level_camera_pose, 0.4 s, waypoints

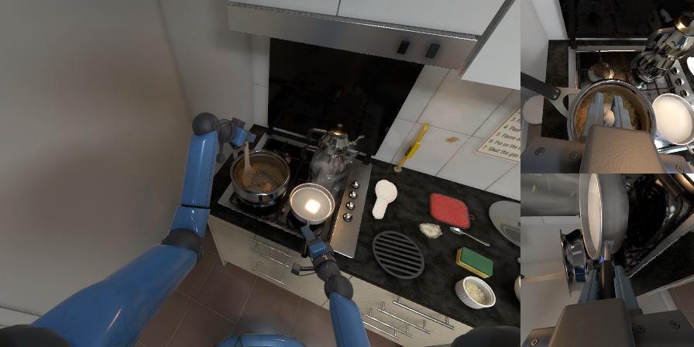R 163 760 363, -22 36 91, 27 92 -29, 23. L -38 544 627, 48 66 58, 77 0 -64, 14. Base. Head 0 50. Camera 911, 0 77 64, 100 0 0
R541690341478536591527592471023 L491636407548566558577500436014 B500500500 E500500

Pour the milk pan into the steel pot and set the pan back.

R541690341478536591527592471000 L501636399548566558577500436000 E501500
